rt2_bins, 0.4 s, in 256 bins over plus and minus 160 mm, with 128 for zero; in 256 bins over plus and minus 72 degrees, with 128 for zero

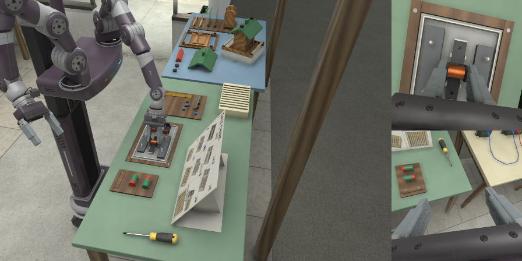R 94 -484 312, 66 -38 -65, -20 -92 33, 94. L 368 -153 50, 0 -40 -92, -100 0 0, 35. Base. Camera 701 -1195 1074, -10 74 -66, 98 17 5

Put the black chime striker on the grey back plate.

0 128 128 128 128 128 128 0 128 128 127 128 127 128 124 128 128 128
